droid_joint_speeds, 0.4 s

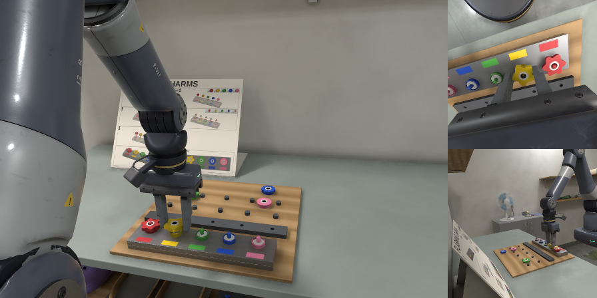R joints -5 34 104 0 42 5, 442 36 57, 0 0 -100, 0 100 0, 39. Torso joints 498. Base. Camera -50 -216 417, 90 26 -36, 26 -96 -5

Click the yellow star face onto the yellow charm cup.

[0.00, 0.04, 0.01, 0.00, -0.05, 0.00, 1.00, 0.000, 0.000, 0.000, 0.000]
